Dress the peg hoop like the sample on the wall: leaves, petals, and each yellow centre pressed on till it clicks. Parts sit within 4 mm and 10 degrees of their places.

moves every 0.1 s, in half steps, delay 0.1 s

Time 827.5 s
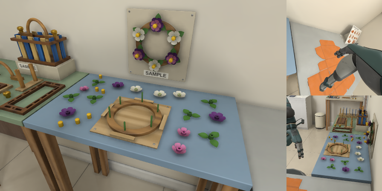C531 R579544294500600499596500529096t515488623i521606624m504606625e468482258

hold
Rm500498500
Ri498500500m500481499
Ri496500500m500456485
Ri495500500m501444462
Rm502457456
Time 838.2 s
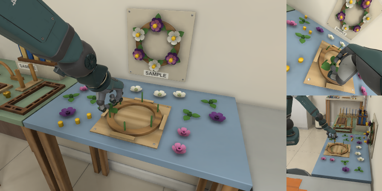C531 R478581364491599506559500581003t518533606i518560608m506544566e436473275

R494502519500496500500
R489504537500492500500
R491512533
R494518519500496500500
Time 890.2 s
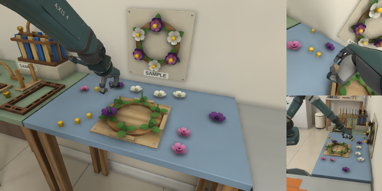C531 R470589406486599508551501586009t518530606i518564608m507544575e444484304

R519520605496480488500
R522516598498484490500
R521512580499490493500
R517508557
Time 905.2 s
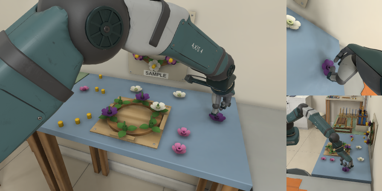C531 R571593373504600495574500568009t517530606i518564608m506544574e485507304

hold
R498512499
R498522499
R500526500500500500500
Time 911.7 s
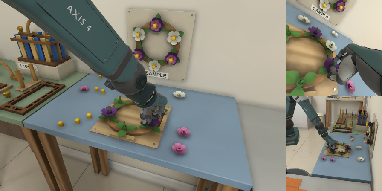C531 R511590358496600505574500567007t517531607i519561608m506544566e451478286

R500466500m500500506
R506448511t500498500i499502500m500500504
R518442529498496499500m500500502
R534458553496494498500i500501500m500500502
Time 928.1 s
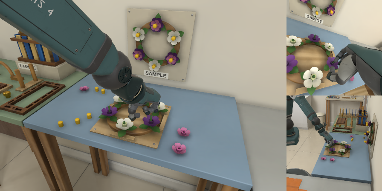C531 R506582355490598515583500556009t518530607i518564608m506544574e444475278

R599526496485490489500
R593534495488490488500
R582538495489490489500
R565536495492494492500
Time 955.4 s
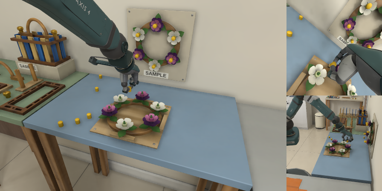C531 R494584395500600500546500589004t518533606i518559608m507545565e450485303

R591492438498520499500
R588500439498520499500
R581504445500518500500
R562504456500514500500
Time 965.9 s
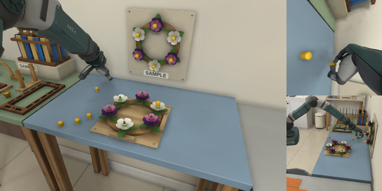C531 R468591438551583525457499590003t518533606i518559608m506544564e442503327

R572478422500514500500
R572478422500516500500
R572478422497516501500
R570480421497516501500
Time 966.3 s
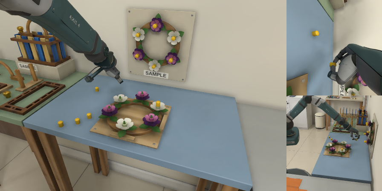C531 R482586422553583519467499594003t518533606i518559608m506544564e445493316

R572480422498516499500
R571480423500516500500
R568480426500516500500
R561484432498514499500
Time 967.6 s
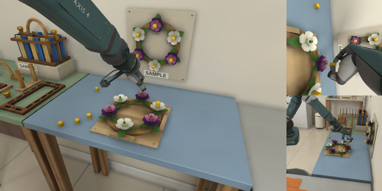C531 R505580395555583508485500599003t518533606i518559608m506544564e450483299

R496514498
R496518500
R497516501
R500516500
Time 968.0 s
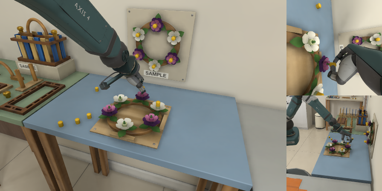C531 R505582395555583508485500599003t518533606i518559608m506544564e450484300

R503512499
R500508500
R500502500
hold
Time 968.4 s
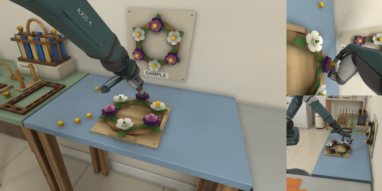C531 R505585395555583508485500599003t518533606i518559608m506544564e451484302

hold
Rt500501499i500498499
Rt499500500i500499500
Rt500498500i500502500
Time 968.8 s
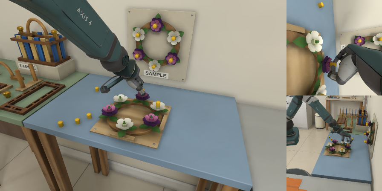C531 R505585395555583508485500599003t517533606i518559608m506544564e451484301

Rt500496501i500503500
hold
Rt500498500
R502496501500504506500t500501500i499501500m500499504
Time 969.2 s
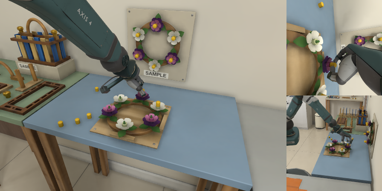C531 R505585395555583508485500599008t517530607i518562608m506544564e451485302

R502490501498514514500m500499507
R502486501499520523500i500501500m500499507
R502486501500524526500m500500506
R502490501500526526500m500500502
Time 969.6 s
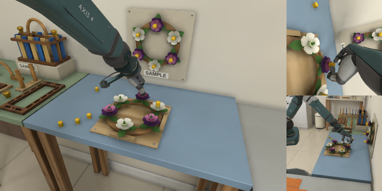C531 R505583395548588503493500600007t517531607i518563608m506543570e451484301

R504494500500526526500m500500502
R504496500503528525500m500500502
R503498499503528523500
R503498499503528523500
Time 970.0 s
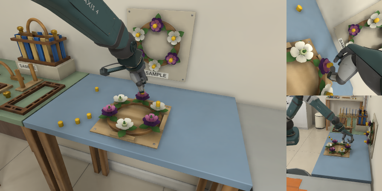C531 R505582395530595496513500599007t517531607i518563608m506543573e452485302

R503500499506530522500
R502500501507530520500
R501498498507530520500
R501498498508528518500
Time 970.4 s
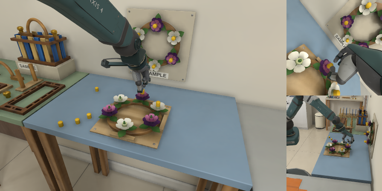C531 R505582395513599496534500594007t517531607i518563608m506543574e453486302

R501498498508526516500
R501500498506518511500
hold
R500500500502502501500
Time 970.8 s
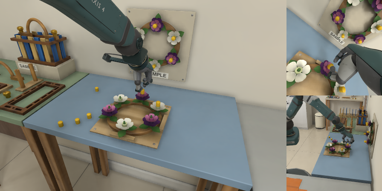C531 R504582395501600499550500586007t517531607i518563608m506543574e453486302

hold
Rt500505500i500495500
hold
Ri500494500
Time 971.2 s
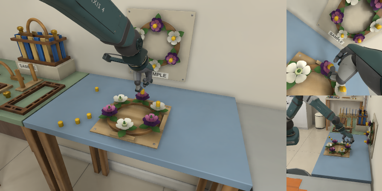C531 R504582395500600500551500586006t517532607i518563608m506543574e453485302

Ri501494500
Ri501494500
Rt500496500i501494500
Rt500499499i500498499
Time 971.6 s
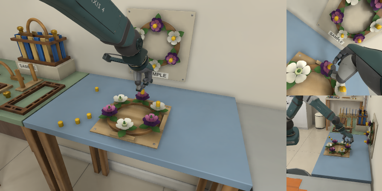C531 R504582395500600500551500586000t517536607i519555609m506543574e453485302

Rt501503498i501497497m500500498
R500504500t500504500i500498499m500501500
R500510500t500504500
R500514500t500504501
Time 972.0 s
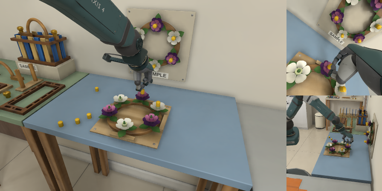C531 R504582395500600500551500586000t518537606i520551607m506543573e453486302

R501516498
R501522498t500504501
R501528498
R500530500
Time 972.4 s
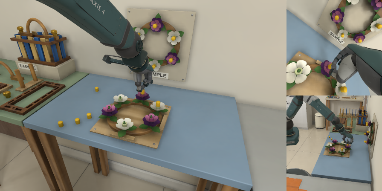C531 R504583395501600501551499586000t517540605i519551607m506544574e454486302

hold
hold
R501510498t500488501i498514501
R496498500t501486501i498517501
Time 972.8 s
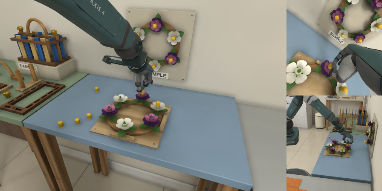C531 R504583395501600501551498586000t517540605i519552606m506544574e454486303

R474496515497494501500t501484502i498518501
R444498531500488500500t500491502i499506501
R421510545500482500500t500500501i500498500
R409518551500480500500t500504500
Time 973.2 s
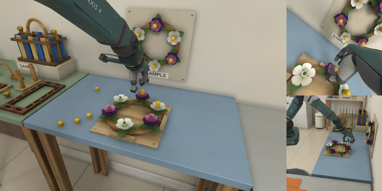C531 R498583398500600500547500588016t518526607i517569607m506544574e452486303

R403522555500480500500i501496500
R401524556500480500500i500498500
R401524556500480500500
R401524556500480500500
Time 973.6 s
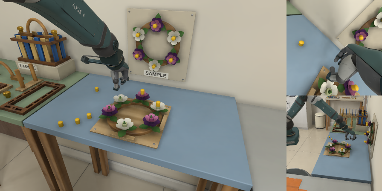C531 R479587409500600500534500594010t518529607i518564608m506544574e447489310

R404522553502482501500
R411520547502484501500
R433514537502488501500
R455510525500492500500
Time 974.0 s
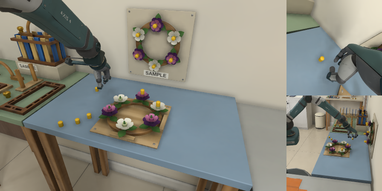C531 R460592419500600500521500598009t518530607i518564608m506544574e442493317

R475506513
hold
hold
hold
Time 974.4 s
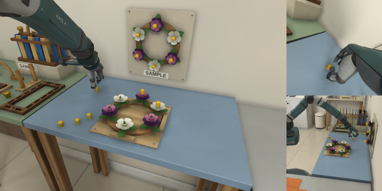C531 R454593423500600500517500599009t518530607i518564608m506544574e440495320

R500500500500500500500
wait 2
R500512500
R500524500
R500530500
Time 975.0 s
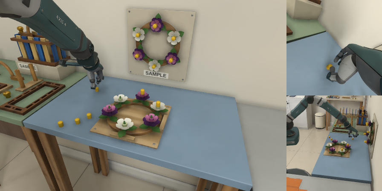C531 R454595423500600500517500599009t518530607i518564608m506544574e440495320

R500526500
R501514498
hold
hold
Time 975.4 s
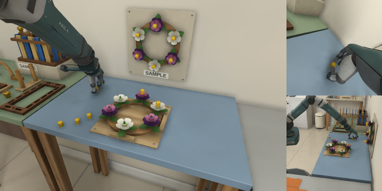C531 R454599423500600500517500599009t518530607i518564608m506544574e440497322

Rt500503500i501495500
hold
Ri501495500
Rt500503499i500495500
Rt500500499i500499499
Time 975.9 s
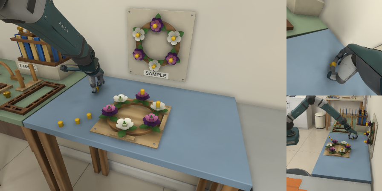C531 R454599423500600500517500599005t518532607i518560608m506544574e440497322

Rt500502498i500498498m500500497
hold
Rt500504499i500496499m500500497
Rm500500497
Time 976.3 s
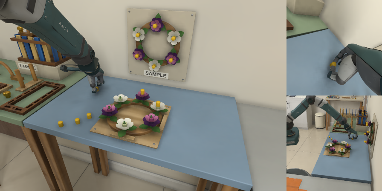C531 R454599423500600500517500599004t518533606i518560607m506544572e440497322

Rt500502499m500500497
Ri501496498m500500497
Rm500500497
R505492493500502500500
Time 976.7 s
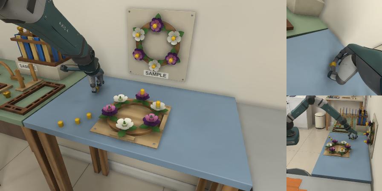C531 R454599423500600500517500599004t518533606i518559608m507544569e440497322

R515482485500504500500m500500497
R534472464500508500500
R552466448500510500500
R563464433500514500500
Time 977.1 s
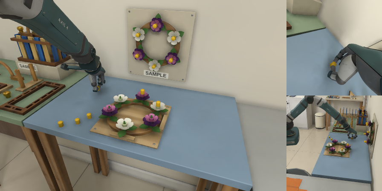C531 R457596419500600500520500598004t518533606i518559608m507544565e441494318

R567466428500516500500
R569468427500516500500
R570472430498516499500
R567474433498516499500
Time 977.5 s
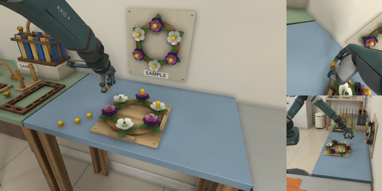C531 R471589405500600501531499595003t518533606i518559608m507544565e444486307

R562478439498514499500
R547484455498512499500
R532490470500508500500
R518494484
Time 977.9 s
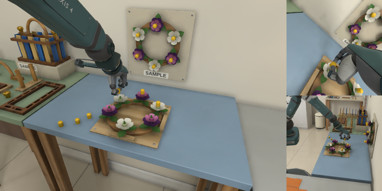C531 R483584393500600500540500592003t518533606i518559608m507544565e445482298

hold
R503500499498500499500
R502500501
hold
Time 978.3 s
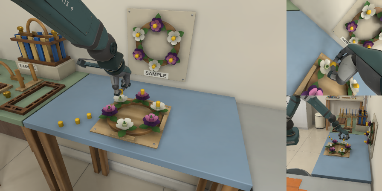C531 R485584391500600500542500591003t518533606i518559608m507544565e446481297

hold
R495506502500500500500
R490512502
R493516501500498500500
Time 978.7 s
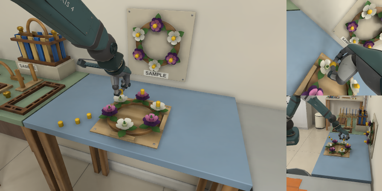C531 R484584391500600500542500591003t518533606i518559608m507544565e446481297

R497518501
R500516500
R500514500
hold
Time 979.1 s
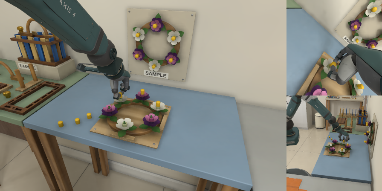C531 R484588391500600500541500591003t518533606i518559608m507544565e446482299

hold
hold
Rt500501500i500498499
Rt499500500i500499500
Rt500498500i500502500
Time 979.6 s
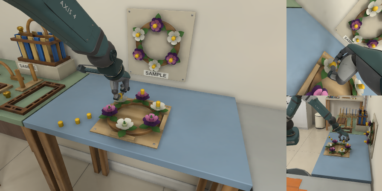C531 R484588391500600500541500591004t518533606i518559608m507544565e446482299

Rt500497500i500503500
hold
hold
R500492500t500501500i500501500m500499503
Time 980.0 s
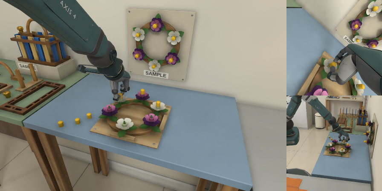C531 R484588391500600500541500591008t518530606i518562608m507544565e446482299

R499478502t500501500m500500506
R499474502t500505500i500495500m500500509
Rt500505500
Ri500495500
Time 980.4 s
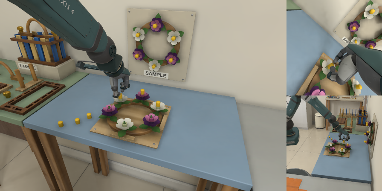C531 R484585391500600500541500591006t518531606i518562608m507544571e446481298

Ri501495500
Rt500502500i501495500
Rt500497500i501495500
Rt500499499i500499499
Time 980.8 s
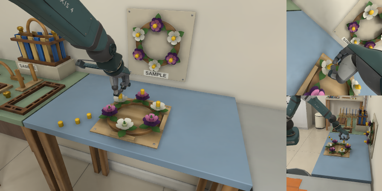C531 R484584391500600500541500591000t518536607i519555608m507544574e446481298

Rt500502498i500497498m500500498
R500502500t500504500i500498500m499500500
R500508500t500504501
R500514500t500503501m500500501
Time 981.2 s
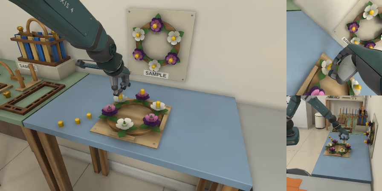C531 R484585391500600500541500591000t518537605i519552607m506544573e446481298

R500516500t500504500
R499522497t500504500
R499528497
R499528497
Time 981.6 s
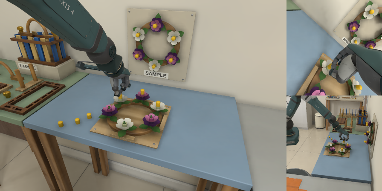C531 R484586391500600501541499591000t517540605i519551607m506544574e446482298

hold
R501526498
Rt501498501i500501501
Rt501500500i500499500m500500499
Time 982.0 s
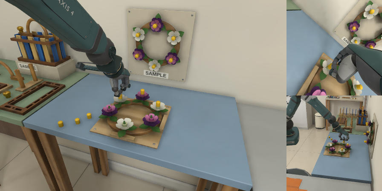C531 R483586391500600501541499591000t517540605i519552606m507544574e446482298

R501518498t501499501i500500501
R499500497t500496502i499505502
R485486489497498501500t500492503i498511503m500500501
R461474475500494500500t500491503i498512502
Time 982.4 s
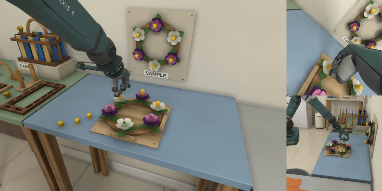C531 R483586391500600500541500591000t517538605i519554607m507544573e446482298

R436482460500490500500
R420508452500488500500t500497500
R417532450500486500500
R420544454500486500500
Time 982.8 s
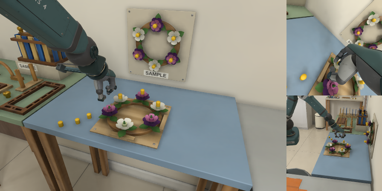C531 R470585382500600500534500594009t517530607i518564608m507544574e440477290

R433544463499488502500
R452534476499492502500
R471520486
hold
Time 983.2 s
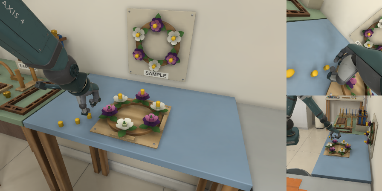C531 R458593375500600500527500596009t517530606i518564608m507544574e437476288

R496502500
hold
hold
R498514499
R498526499
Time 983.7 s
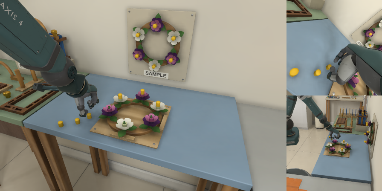C531 R457593375500600500527500596009t517530606i518564608m507544574e437476288

R500530500
R500524500
R500514500
hold
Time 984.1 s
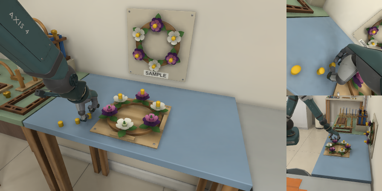C531 R457599375500600500527500596009t517530606i518564608m507544574e438478292

hold
Rt500505500i500495500
hold
Ri500495500
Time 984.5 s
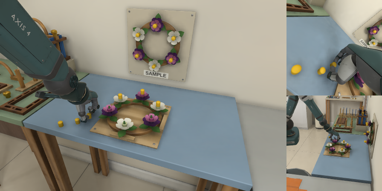C531 R457599375500600500527500596006t517532606i518562608m507544574e438478293

Rt500498499i500499499
Rt501500498i501497498m500500498
R500502500t501502498m500500497
Rm500500497
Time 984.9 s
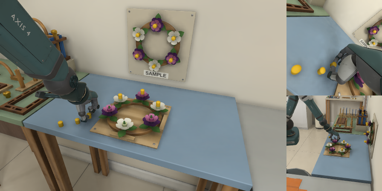C531 R457599375500600500527500596005t518532606i518560608m507544573e438478293

Rt500503499i500497499m500500497
Rm500500497
Rm500500497
Rm500500497
